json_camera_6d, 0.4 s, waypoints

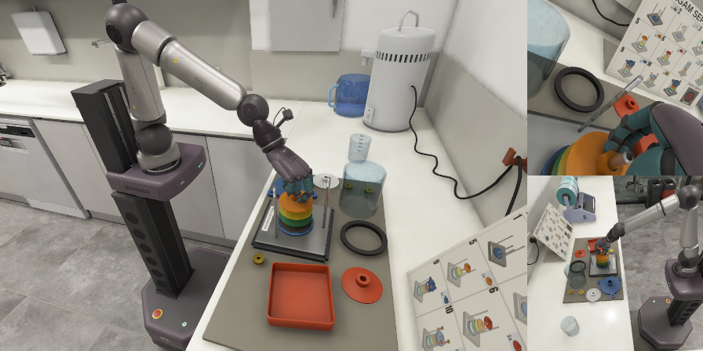R 84 48 680, 6 83 56, 76 33 -57, 21, tips 15 28 124, 24 64 125, 6 64 125, -10 40 64, -21 39 57. Base. Camera 567, -5 -82 -57
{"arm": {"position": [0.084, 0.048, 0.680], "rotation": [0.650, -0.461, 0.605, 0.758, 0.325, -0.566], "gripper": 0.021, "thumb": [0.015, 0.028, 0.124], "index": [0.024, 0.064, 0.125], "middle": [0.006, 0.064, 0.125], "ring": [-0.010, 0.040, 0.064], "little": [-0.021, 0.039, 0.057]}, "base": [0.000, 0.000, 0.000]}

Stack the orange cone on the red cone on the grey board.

{"arm": {"position": [0.084, 0.037, 0.671], "rotation": [0.649, -0.461, 0.605, 0.758, 0.325, -0.566], "gripper": 0.006, "thumb": [0.016, 0.039, 0.121], "index": [0.023, 0.059, 0.124], "middle": [0.006, 0.060, 0.124], "ring": [-0.010, 0.040, 0.060], "little": [-0.020, 0.040, 0.054]}, "base": [0.000, 0.000, 0.000]}
